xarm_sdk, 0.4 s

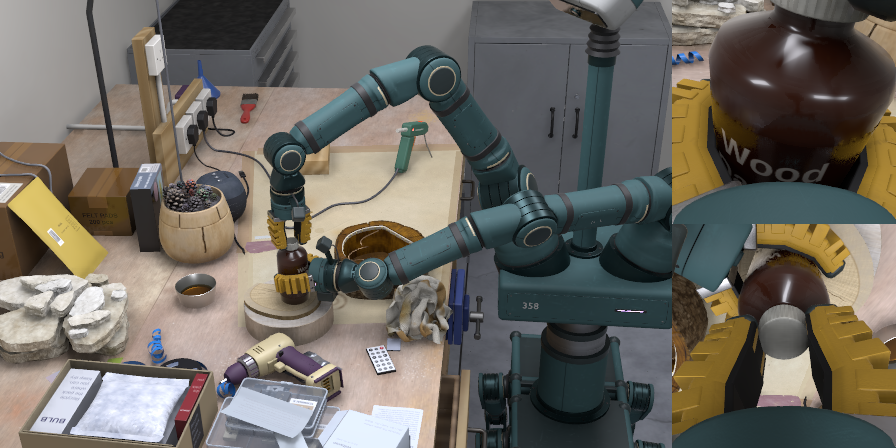R 317 -620 1105, 0 0 -100, 58 -82 0, 24. L 314 -636 1021, -18 -98 -9, -98 18 0, 59. Camera 1993 -215 2120, -85 -16 -50, -16 99 -4
right.set_servo_cartesian([316.7, -620.0, 1104.5, 179.9, 0.1, 35.4])
right.set_gripper_position(231)
left.set_servo_cartesian([313.8, -636.4, 1021.1, -179.0, -85.1, -101.3])
left.set_gripper_position(571)

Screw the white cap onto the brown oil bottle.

right.set_servo_cartesian([316.6, -620.1, 1102.4, 179.9, 0.2, -4.9])
right.set_gripper_position(79)
left.set_servo_cartesian([314.2, -636.6, 1021.3, -178.5, -85.1, -101.7])
left.set_gripper_position(474)
